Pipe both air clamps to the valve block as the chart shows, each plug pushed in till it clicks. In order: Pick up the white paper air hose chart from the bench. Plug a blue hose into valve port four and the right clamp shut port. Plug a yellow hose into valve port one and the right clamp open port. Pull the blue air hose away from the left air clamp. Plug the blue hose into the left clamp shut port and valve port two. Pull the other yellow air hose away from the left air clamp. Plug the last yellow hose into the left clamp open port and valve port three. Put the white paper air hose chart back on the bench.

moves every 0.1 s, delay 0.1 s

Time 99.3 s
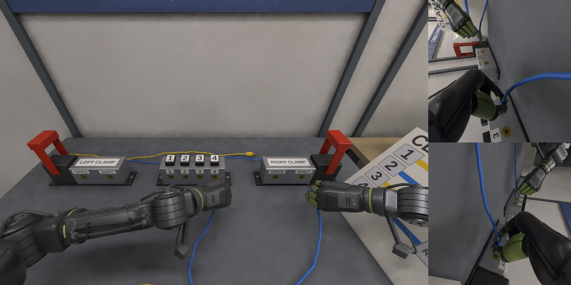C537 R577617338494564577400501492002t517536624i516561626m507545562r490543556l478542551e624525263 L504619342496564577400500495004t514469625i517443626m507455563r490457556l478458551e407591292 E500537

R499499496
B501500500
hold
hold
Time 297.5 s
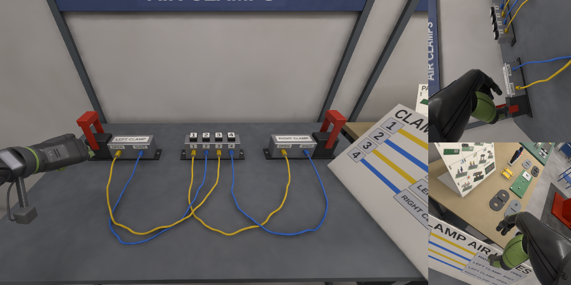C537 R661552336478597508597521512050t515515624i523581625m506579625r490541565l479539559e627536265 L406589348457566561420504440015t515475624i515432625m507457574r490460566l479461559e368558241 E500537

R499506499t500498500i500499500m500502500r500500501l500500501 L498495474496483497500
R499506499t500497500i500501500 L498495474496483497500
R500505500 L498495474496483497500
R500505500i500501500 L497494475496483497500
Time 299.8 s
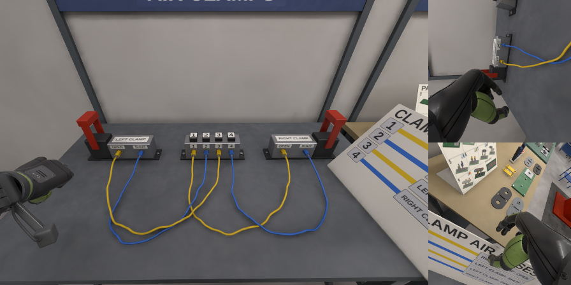C537 R660561336478597508597521512052t515513624i524580625m506580625r490540566l479539559e630541261 L403592323440576524463500407015t515475624i515432625m507457574r490460566l479461559e368551237 E500537

R494523498t500505500i500495500m500495500
R496513499t500503500i500499500m500499500r500500499
Rt500508499i500496500m500496499r500500498l500500499
Rt500503500i500498500m500498500r500500499l501500500
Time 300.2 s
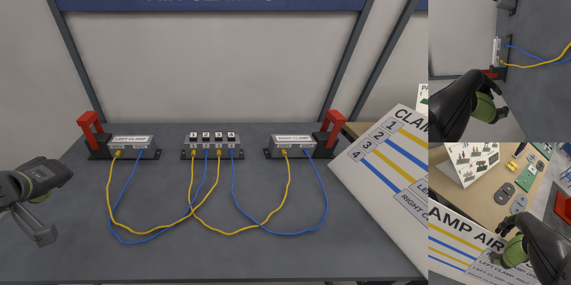C537 R658571336478597508597521512041t515519624i523575625m506575625r490540566l479539559e632545257 L403592323440576524463500407015t515475624i515432625m507457574r490460566l479461559e367551237 E500537

R500499499t500507499i500495499m500495499r500500498l500501498
Rt500503500i500495500m500496500r500500501l500500501
Rm500496500
Rt500502501i500497501m500497501
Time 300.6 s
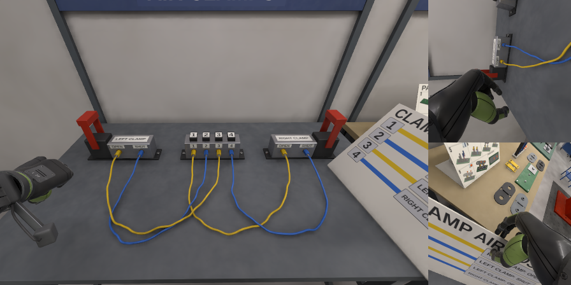C537 R658571335478597508597521512029t515526624i523570625m506570624r490540564l479539558e632545257 L403592323440576524463500407015t515475624i515432625m507457574r490460566l479461559e367551237 E500537

Ri500496500m500496500
Rt500503500i500495500m500496500
Rt500505500i500494500m500495500
Ri500495500
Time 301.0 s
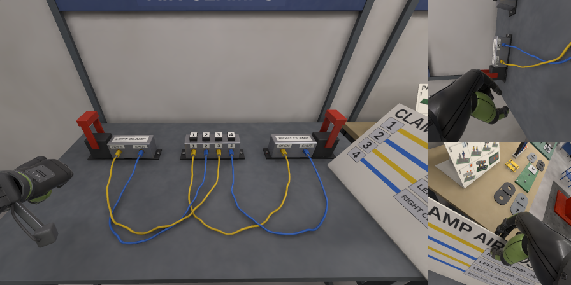C537 R658571335478597508597521512022t515528625i524565625m506565625r490540566l478539560e632545257 L403592323440576524463500407015t515475624i515432625m507457574r490460566l479461559e367551237 E500537

Rt500504500i500494500m500496500
Rt500499500i500494500m500495500
Ri500494500
Ri500494500m500495500
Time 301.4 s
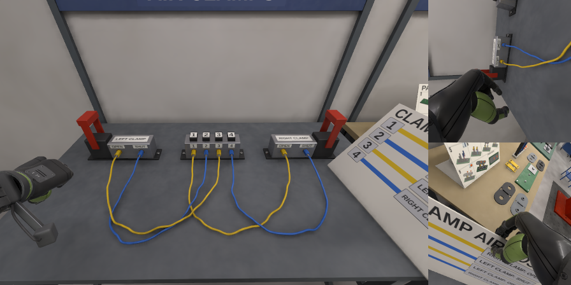C537 R658571335478597508597521512013t515531625i524558626m506560625r490540566l478539560e632545257 L403592323440576524463500407015t515475624i515432625m507457574r490460566l479461559e368551237 E500537

Ri500494500m500495500
Rm500495500
Rm500495500
Rt500508498i499496498m500498499l500500499
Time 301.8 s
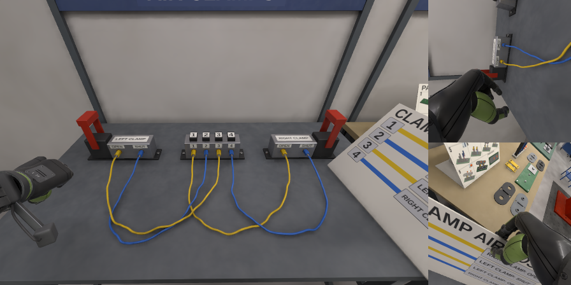C537 R658571335478597508597521512009t515529625i524551626m506554625r490540566l478539560e632545257 L403592323440576524463500407015t515475624i515432625m507457574r490460566l479461559e367551237 E500537

Rt500507500i500500499m500498500l501500500
Rt500502500i500499500m501500500
Rt500506498i499496499m500497499r500500499l500500499
Rt501513495i498492497m500494497r500500497l500500497
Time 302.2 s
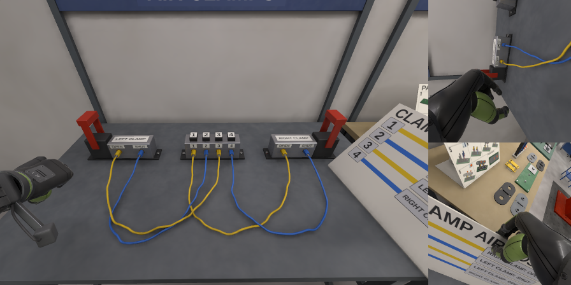C537 R658571335478597508597521512003t515533625i524550625m506551625r490540566l479539559e632545257 L403592323440576524463500407015t515475624i515432625m507457574r490460566l479461559e368551237 E500537

Rt501516494i497491496m499493496
Rt502517494i498493497m499496497r500500497l501501497
Rm500498499r500500497
Rt502517495m500498499r500500497l501501498
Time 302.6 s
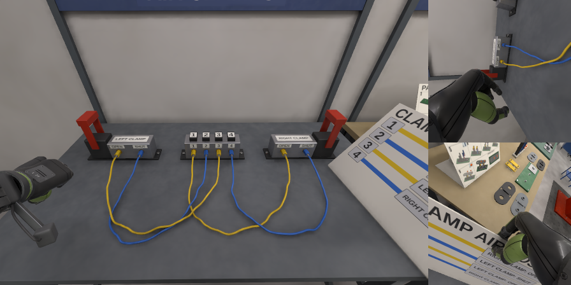C537 R658571335477597508597522512000t515532624i523547625m506547623r490540563l479539556e632545257 L403592323440576524463500407015t515475624i515432625m507457574r490460566l479461559e367551237 E500537

Rr500500497l500500498
R498498499
R490494498r500501497l500500498
R482490497
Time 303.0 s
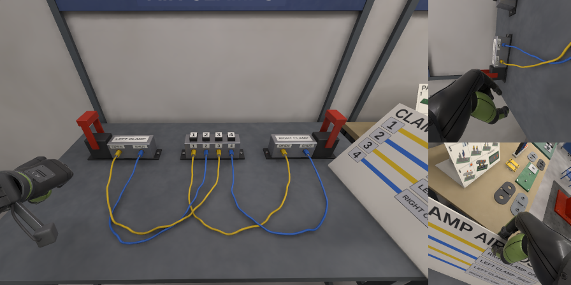C537 R658571335477597508597522512000t515533624i523547625m506547623r491540559l479540554e632545257 L403592323440576524463500407015t515475624i515432625m507457574r490460566l479461559e367551237 E500537

R477488497
R475488497i498495498m500497498r499501499l500501499
R473488497
R473486497
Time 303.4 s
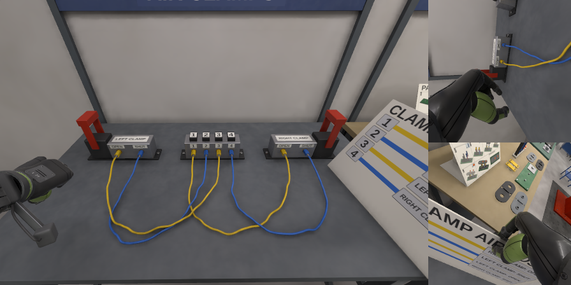C537 R649567334478597508597521512000t515534624i523547625m506548623r490541557l479540552e632544257 L403592323440576524463500407015t515475624i515432625m507457574r490460566l479461559e367551237 E500537

R477481497m499496498r500501499l500501499
R482474497
R489468498
R491466498500499501500e494483508
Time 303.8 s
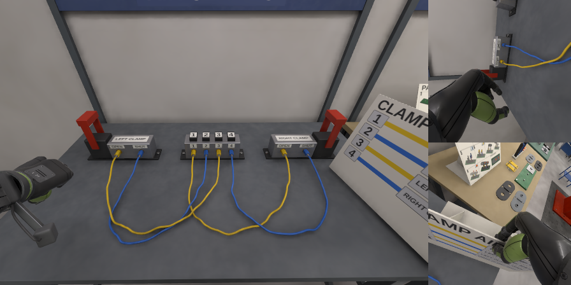C537 R639560333478597508597521512000t514534624i523547624m506548624r490542556l478542551e631542258 L403592323440576524463500407015t515475624i515432625m507457574r490460566l479461559e367551237 E500537

R481473495500496501500e497483498
R469482491500492500500e499484491
R464491489500487500500e502494488
R465496489500483500500e503501491
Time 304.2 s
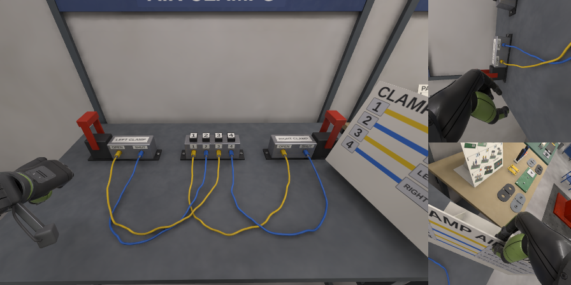C537 R631550331478597506596521518000t514534624i523547625m506548624r490542556l478542551e630536258 L403592323440576524463500407015t515475624i515432625m507457574r490460566l479461559e367551237 E500537

R471498491500482500500e503503493
R475498493500482501500
R477498496500481501500
R478498499500481500500
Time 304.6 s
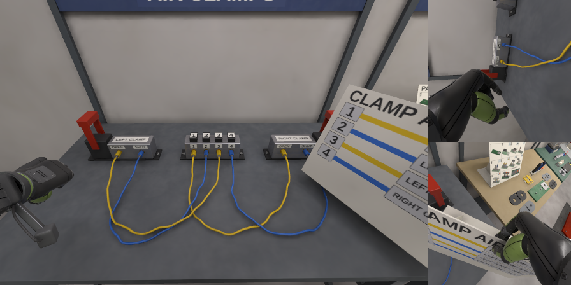C537 R619549327477597501589521541000t514534624i523547625m506548624r490542556l478542551e631537255 L403592323440576524463500407015t515475624i515432625m507457574r490460566l479461559e368551237 E500537

R478498502500481500500
R478498504500482501500
R478498507500482501500
R478498509500481500500
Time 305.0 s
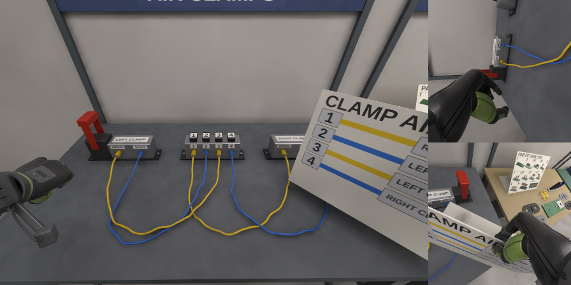C537 R609549327478597494574521564000t514534624i523547625m506548624r490542556l478542551e631537256 L403592323440576524463500407015t515475624i515432625m507457574r490460566l479461559e368551237 E500537

R478498512501481500500t503515495m500495497r500501500
R479498514501482500500
R480499515500482500500e494492510
R479498515500482501500
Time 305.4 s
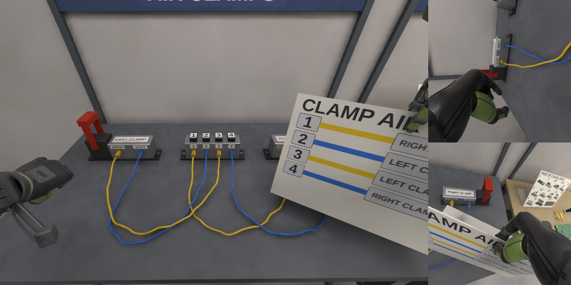C537 R600549332480597488553521582000t514534624i523547625m506548623r490543556l478542551e629535260 L403592323440576524463500407015t515475624i515432625m507457574r490460566l479461559e368551237 E500537

R479497514501482501500
R479498512501481500500
R478498511500481500500
R476498511500482500500
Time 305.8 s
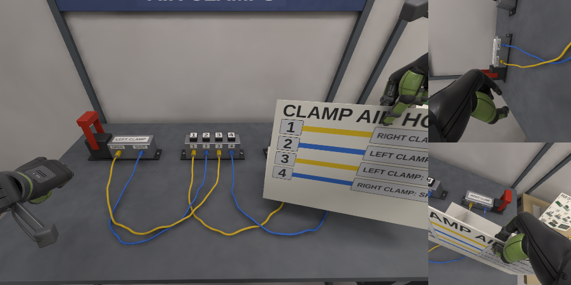C537 R591549338484597483528521594000t515534624i523547625m506548623r490543556l478542551e626532265 L403592323440576524463500407015t515475624i515432625m507457574r490460566l479461559e368551237 E500537

R471499511500484500500
R467500510501487500500
R471506508501491500500
R479513505500495500500e496500507
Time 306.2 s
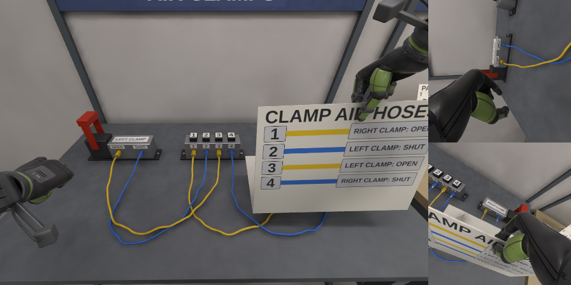C537 R579550343489597479505521598000t515534624i523547625m506548623r490543556l478542551e622530272 L403592323440576524463500407015t515475624i515432625m507457574r490460566l479461559e368551237 E500537

R489517502500498501500e500503502
R497518500e504506497
R501519499
R501517501t503515495i499496499m499494497
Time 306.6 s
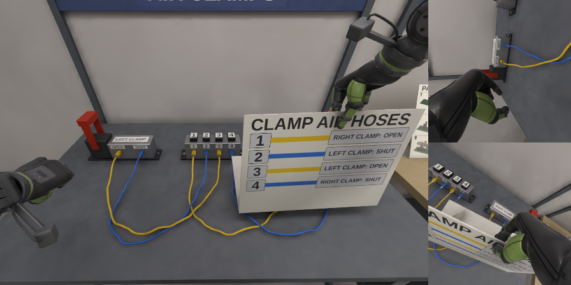C537 R574557345490597479500521598000t515534624i523547625m506548623r490543556l478542551e622532273 L403592323440576524463500407015t515475624i515432625m507457574r490460566l479461559e368551237 E500537

R500513509
R500509517
R500507520
R500506517t502512496i499494498m499494497
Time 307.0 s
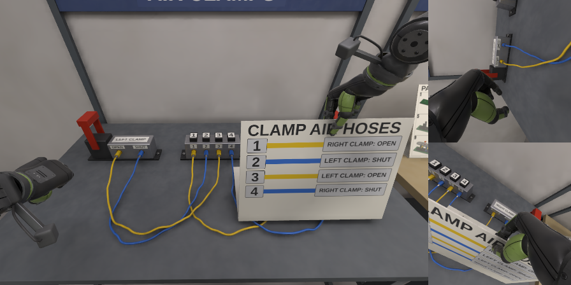C537 R573564349489597479500521598000t515535624i523549625m506548624r490543556l478542551e621534275 L403592323440576524463500407015t515475624i515432625m507457574r490460566l479461559e368551237 E500537

R500503509t501504499i500498499m500498499
R500500502t500499500i500501500m500501500
Rt500497500i500504500m500503500
R500499499t500497499i501509501m500506500
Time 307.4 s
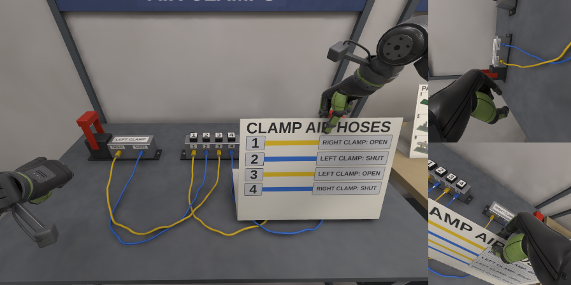C537 R574566354489597479500522598001t515532624i523547625m506548624r490543556l478542551e619534278 L403592323440576524463500407015t515475624i515432625m507457574r490460566l479461559e368551237 E500537

Rt501485499i500526499m500520501r500498503l500498504
Rt501479499i500525500m500523501r500499503l500499503
Rr500498506l501498506
Rt500497501m500508501r500499504l500500503
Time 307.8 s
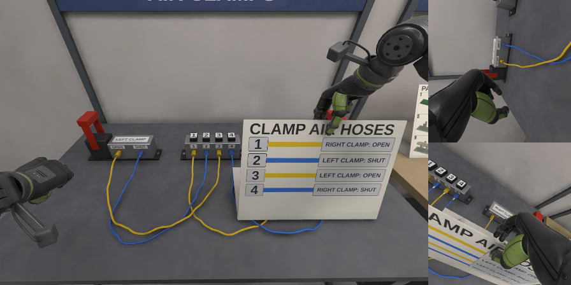C537 R573566354489597479500521598034t515519624i524569625m506567625r490542558l478540553e619534278 L403592323440576524463500407015t515475624i515432625m507457574r490460566l479461559e368551237 E500537

Rt499506501l500500503
Rr500500502l500500502
Rt500504500r500500502
Rr500500502
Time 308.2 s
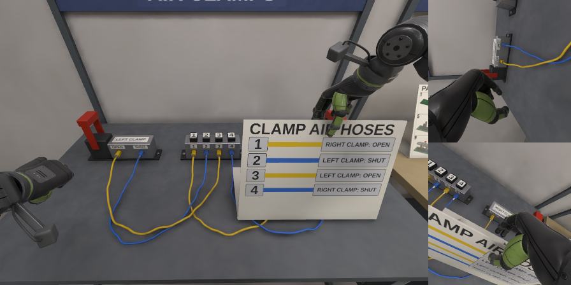C537 R573566354489597479500521598043t515517624i523575626m506575625r490541563l478540558e619534278 L403592323440576524463500407015t515475624i515432625m507457574r490460566l479461559e368551237 E500537

Rr500500502l501500501
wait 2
R500496499
R500485502
R500473504
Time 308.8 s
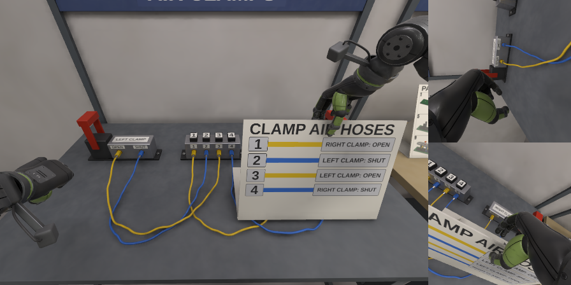C537 R574565354489597479500521598042t515518624i523575626m506575625r490541566l479540559e619534278 L403592323440576524463500407015t515475624i515432625m507457574r490460566l479461559e368551237 E500537

R501466505
R504467502e490484504
R518475493e501490493
R534485483e513500483
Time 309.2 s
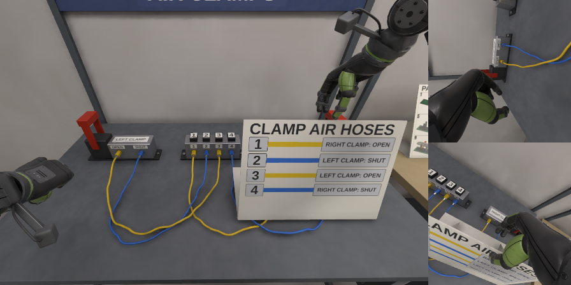C537 R574553356489597479500521598042t515518624i523575626m506575626r490541566l479540559e615529281 L403592323440576524463500407015t515475624i515432625m507457574r490460566l479461559e368551237 E500537

R544491477e519506477
R546493475
R545494476
R544493477
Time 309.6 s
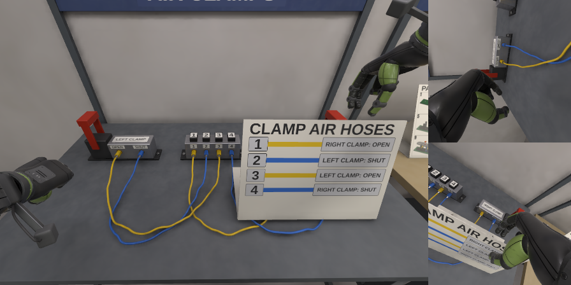C537 R590548348489597479500521598042t515518624i523575626m506575625r490541566l479540559e622530272 L403592323440576524463500407015t515475624i515432625m507457574r490460566l479461559e368551237 E500537

R543493476
R540494477
R526496485
hold
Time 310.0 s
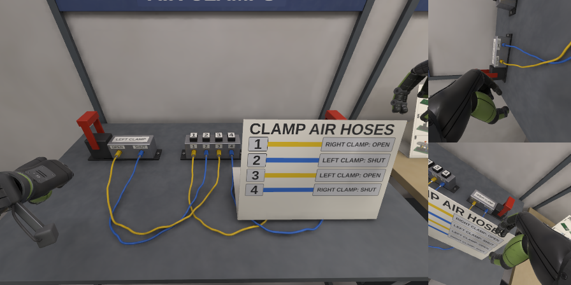C537 R609546339489597479500521598042t515518624i523575626m506575626r490541566l479540559e628535263 L403592323440576524463500407015t515475624i515432625m507457574r490460566l479461559e368551237 E500537

hold
hold
hold
hold
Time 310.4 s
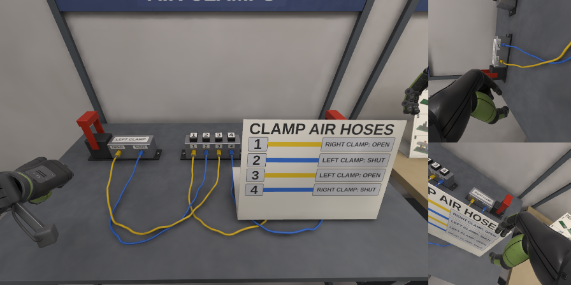C537 R611545337489597479500521598042t515518624i523575626m506575626r490541566l479540559e628535262 L403592323440576524463500407015t515475624i515432625m507457574r490460566l479461559e368551237 E500537

hold
hold
hold
hold
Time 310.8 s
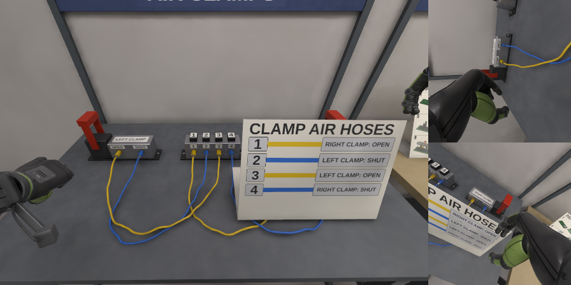C537 R611545337489597479500521598042t515518624i523575626m506575625r490541566l479540559e628535262 L403592323440576524463500407015t515475624i515432625m507457574r490460566l479461559e368551237 E500537

hold
hold
hold
hold
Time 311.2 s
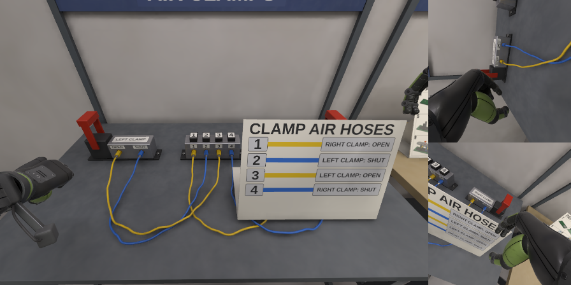C537 R611545337489597479500521598042t515518624i523575626m506575626r490541566l479540559e628535262 L403592323440576524463500407015t515475624i515432625m507457574r490460566l479461559e368551237 E500537

done
